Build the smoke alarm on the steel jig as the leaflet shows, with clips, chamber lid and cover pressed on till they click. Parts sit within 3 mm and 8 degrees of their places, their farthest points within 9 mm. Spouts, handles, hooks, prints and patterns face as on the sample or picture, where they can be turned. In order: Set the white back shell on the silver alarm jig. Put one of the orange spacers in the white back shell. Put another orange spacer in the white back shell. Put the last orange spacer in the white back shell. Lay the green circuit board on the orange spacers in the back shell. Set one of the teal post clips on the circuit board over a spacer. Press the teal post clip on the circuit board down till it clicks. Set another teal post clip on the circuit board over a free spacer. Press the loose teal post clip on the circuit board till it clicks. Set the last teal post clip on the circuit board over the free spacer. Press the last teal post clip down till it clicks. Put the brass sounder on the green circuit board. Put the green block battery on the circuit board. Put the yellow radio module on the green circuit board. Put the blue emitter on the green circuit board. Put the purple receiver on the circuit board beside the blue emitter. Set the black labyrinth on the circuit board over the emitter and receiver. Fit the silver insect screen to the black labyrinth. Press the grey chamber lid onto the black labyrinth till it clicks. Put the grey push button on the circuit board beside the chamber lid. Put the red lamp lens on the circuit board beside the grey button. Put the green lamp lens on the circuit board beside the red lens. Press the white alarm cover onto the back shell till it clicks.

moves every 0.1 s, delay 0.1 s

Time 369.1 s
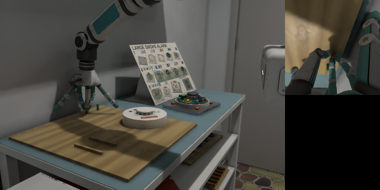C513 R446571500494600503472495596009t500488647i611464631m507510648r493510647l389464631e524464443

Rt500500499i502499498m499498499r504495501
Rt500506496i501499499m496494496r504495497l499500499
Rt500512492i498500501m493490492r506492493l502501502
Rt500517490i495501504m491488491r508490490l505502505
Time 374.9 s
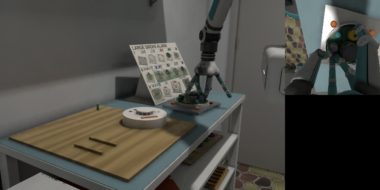C513 R568565531497600501487499599004t500489647i589471645m506507647r494507647l400467640e582429462

R503502498t500517489m492486490r508487491
hold
Rt500513492m494489493r506490493
R500500498t500504498m498496498r502497498
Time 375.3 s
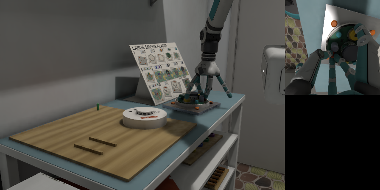C513 R569566531497600501487499599004t500489647i589471645m506507647r494507647l400467640e582429462

R500499498t500499500m501500500r500501500
R500499498
Rt500499500m501501500r500500499
Rr499500500
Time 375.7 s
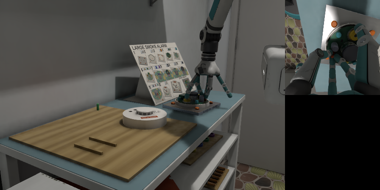C513 R568565531497600501487499599008t500487647i589471645m507509648r493509647l400467640e582428462

R500498499t500497499i502499499m502502499r498502499l499500499
R500493499t500494499i509497495m504505499r496505499l495498496
R499487499t500499500i512496494m501503499r499502500l493498494
R491479497t500498500i513496492m502504500r498503500l491497493
R480475496500498500500t500499500i512496492r499503500l492498493
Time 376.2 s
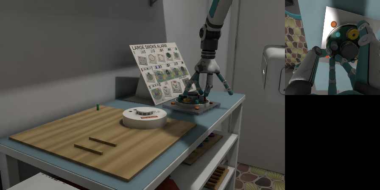C513 R568562531497600501487499599015t500483647i598468641m509512646r491512646l396466637e582427461

R465480493500496500500i511496491l493498494
R453489491500495500500i509497493r499502500
R447495491500495500500i506498495
R447498491500495501500i504499497
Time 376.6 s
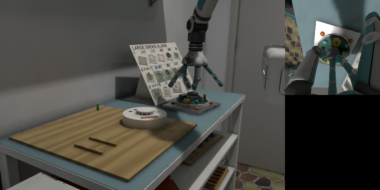C513 R551555528498600501482499598019t500482646i610464631m510514647r490514646l389464630e576423456

R447499490500494501500
R447499490501494500500l499500499
R447498491501495500500
R447499490500495501500
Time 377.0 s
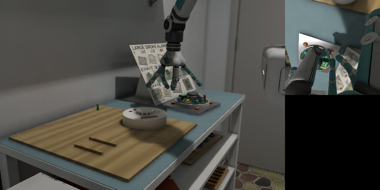C513 R528555524498600501473498596019t500482646i613463629m510514647r490514646l388464630e565426454

R448500490500494501500
R447499491501494501500
R447499491501494500500
R447499491500495500500
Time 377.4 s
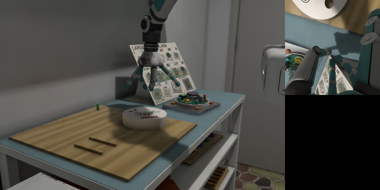C513 R505555520497600501465498594019t500482646i613463629m510514647r490514646l387464629e554430452

R448499490500495501500
R448499490500494501500
R448499491501494500500
R447501491501494500500
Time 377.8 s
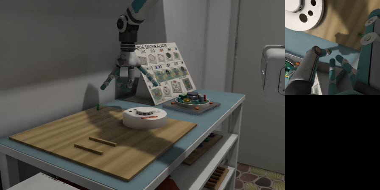C513 R482555516498600501458498591019t500482646i613463629m510514647r490514646l387464629e543439450

R448505491500494501500
R452509492500495501500
R462514493501496501500
R474518495501496501500
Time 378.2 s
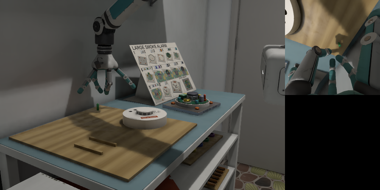C513 R460558513498600501451498587019t500482646i613463629m510514647r490514646l387464629e532453449

R486516497
R495511499
R500505500
R501501499500500500500
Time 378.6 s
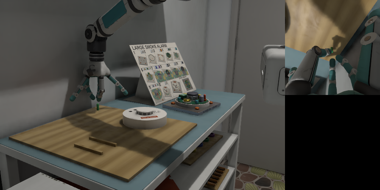C513 R454564512497600502448497585019t500482646i613463629m510514647r490514646l387464629e528464448

R501499499
hold
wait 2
R502498500
hold
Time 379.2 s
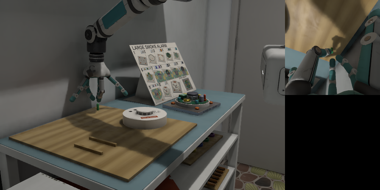C513 R454565512497600502448497585019t500482646i613463629m510514647r490514646l387464629e528465448

R502499500
hold
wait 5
R501502499
R501506499
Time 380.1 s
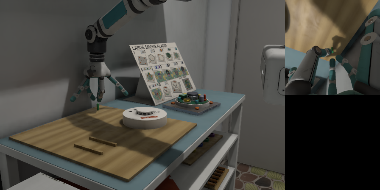C513 R454565512497600502448497585019t500482646i613463629m510514647r490514646l387464629e528465448

R501509499
R501510500
R501509500
R501506500
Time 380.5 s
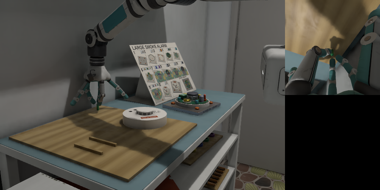C513 R454569512497600502448497585019t500482646i613463629m510514647r490514646l387464629e528467449

R501502499
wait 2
Rt500501500m499498500r500499500
Rt500504500m497496500r502497500
hold
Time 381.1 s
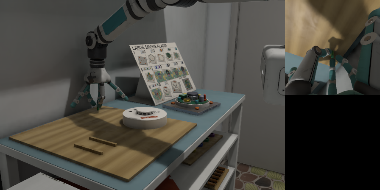C513 R454571512497600502448497585019t500482646i613463629m510514647r490514646l387464629e528469449

Rt500504500m497496499r503497500
Rt500505500m496495499r503497500
Rm497496500r503497500
Rt500505500m497496500r503496500
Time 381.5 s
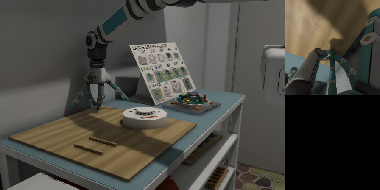C513 R454571512497600502448497585010t500487646i613463629m507509646r492511646l387464629e528469449

Rt500499500m500500499r503496500
Rt500504498m497497497r502498498
Rt500509494i497501502m494493494r504494495l504501504
Rt500512493i494502505m493492494r505494494l506502505
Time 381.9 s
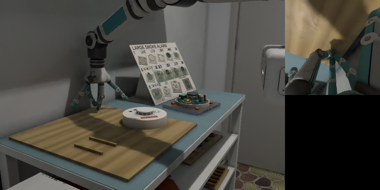C513 R454570512497600502448497585007t500488647i613463629m507508647r493509648l387464629e528469449

R501494500i494502505m494492495
R502487500i494502505l506502505
R505475500t500509495i494502505l506502505
R511466501i494502505r505493496l506502505
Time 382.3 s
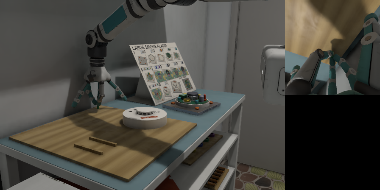C513 R455568512497600502448497585005t500490646i607465634m506508646r493509646l393466634e528467449

R524465505i494502504l506502504
R537470508i494502504m495492495l507502504
R546479510499500499500i494502504l507502504
R551487510t500510494i494502504l507502504
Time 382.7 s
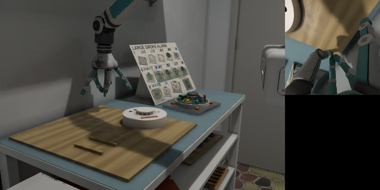C513 R464555514497600502448497586005t500489646i599468640m506508646r493509646l401468640e533450449

R552494510l507502504
R552497510
R552499511
R552499511500500499500l503501501
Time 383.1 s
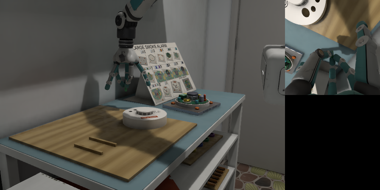C513 R486552519497600501448498585005t500489646i594470644m506508646r493509646l408470644e544438451

R552499510
R552499510
R552499511
R552499511499500499500
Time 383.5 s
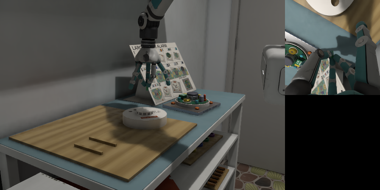C513 R508552524498600501448498585005t500489646i593470644m506508646r493509646l411471645e554431453

R552499510
R552499510500500499500
R552499510
R552499510
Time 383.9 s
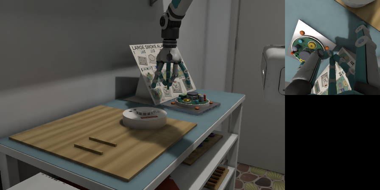C513 R530552529499600500448499585005t500489646i593470644m506508646r493509646l411471645e565427455

R552500510500500499500
R552501510
R550504510
R546509509
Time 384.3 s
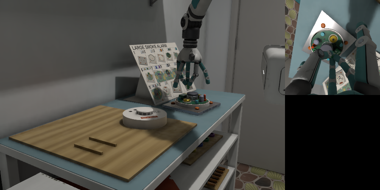C513 R553552534499600500448500585005t500489646i593470644m506508646r493509646l411471645e575425458

R536516506500500499500i501500499m496492496r505493495
R524519504
R512516502
R504511499i498500501
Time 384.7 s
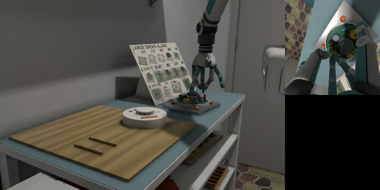C513 R568559538500600500448500585005t500489646i594470643m506508647r494509646l411471645e582429462

R500505498
hold
hold
hold
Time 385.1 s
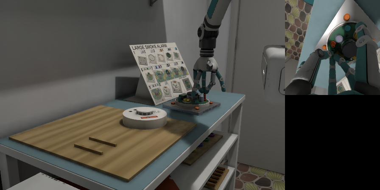C513 R569562538500600500448500585005t500489646i592470644m506507647r494509646l411471645e582431463

hold
hold
R500499498
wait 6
R500499498500500503500
R500499498500500505500
R501501498
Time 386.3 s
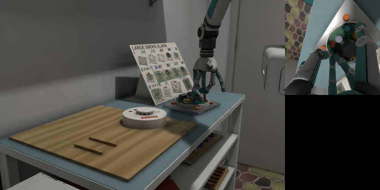C513 R569562537498600500448499585005t500489646i592470644m506507647r494509646l411471645e582431463

R501502498
R500504498
R500505498
R500506499
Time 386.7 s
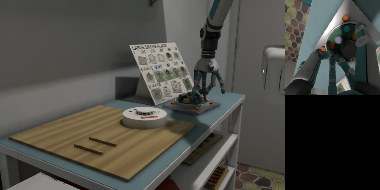C513 R569564537496600500448498585005t500489646i592470644m506507647r494509646l411471645e583431464

R500505499m495491494
Rt500511493m494490493r506492494
Rt500513493m493490493r507491494
Rt500514492m493490493
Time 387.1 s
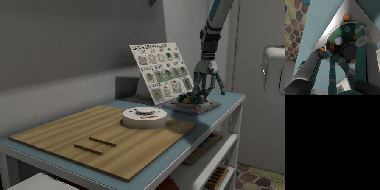C513 R569565537496600500448498585004t500489646i592470644m506507647r494508646l411471645e583432464

hold
Rt500510494m495492495r505493495
R501500499t500503498m498497498r502498498
R501498499t500499500m501500500r500500499
Rr500501500
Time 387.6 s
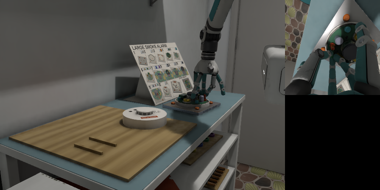C513 R569565537496600500448498585005t500489647i592470644m506507647r493509646l411471645e583432464

Rt500499500m500501500r500501500
Rm500501500r499501500
R500498498t500497500m502503500r498502500
R500494498t500496499m502503499r498503499
R499487498t500499500i504499498m501502499r500500499l496499498
R495479494t500497500i511497493m503504500r498503500l488496494
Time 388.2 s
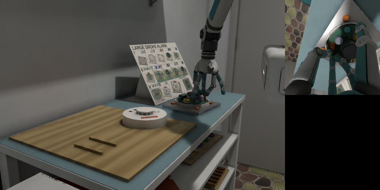C513 R569564537496600500448498585013t500484646i592470644m508510646r491512646l411471645e583431464

R488476488t500494500i515495490m504506500r496505501l484495491
R476480477t500491500i515495489m506509500r494508501l485495490
R466488469t500489500i511496491m507510500r493510501l489496491
R462494465500501499500t500489500i507498494m507510500r493510500l491497492
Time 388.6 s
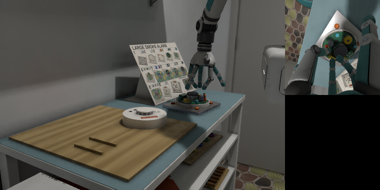C513 R561555530496600500448498585027t500478646i607465635m512517646r487517646l396466636e581424458

R461497464t500488500i504499496m507510500r493510500
R461498464t500488500m507510500r493510500l496499497
R462498464499500499500t500488500m507510500r493510500
R462498464t500490500i501500499m507509500r494509500l499500499
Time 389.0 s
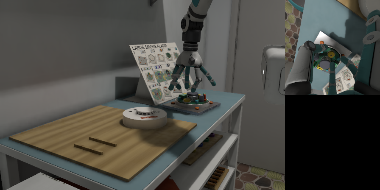C513 R545554515497600500449498586055t500464646i612464630m520528646r479528646l388464630e572418450

R462499464t500494500
R461499465500500500500
R462500464
R462499464500501500500
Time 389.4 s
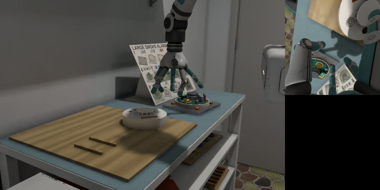C513 R528554500499600500449499586071t500456646i612464629m526535646r475535646l388464629e564415443

R462499465
R463501466500500500500
R465505467499500499500
R471508472
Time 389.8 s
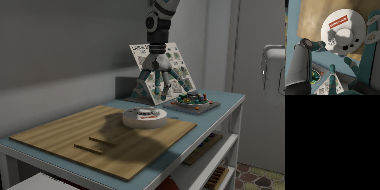C513 R511555485500600500450500586072t500456646i612464629m526535646r474535646l388464629e556414436

R478509479
R487509488
R495508494
R499504498
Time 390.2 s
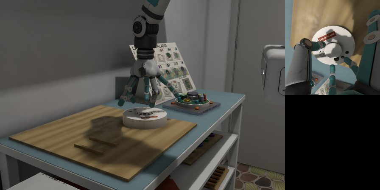C513 R503559477500600500450501587072t500456646i612464629m526535646r474535646l388464629e549416433

hold
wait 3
R501500501
R502500502
hold
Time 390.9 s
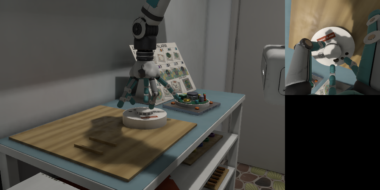C513 R503560477500600499450500586072t500456646i612464629m526535646r474535646l388464629e549417434

R501499500
hold
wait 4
R501503500
R501507500
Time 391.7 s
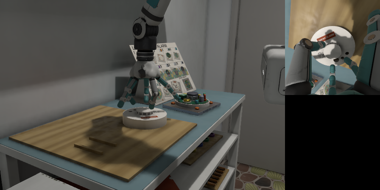C513 R503560477500600499450500587072t500456646i612464629m526535646r474535646l388464629e549417434

R501510500
R501511500
R501509499
R501507499
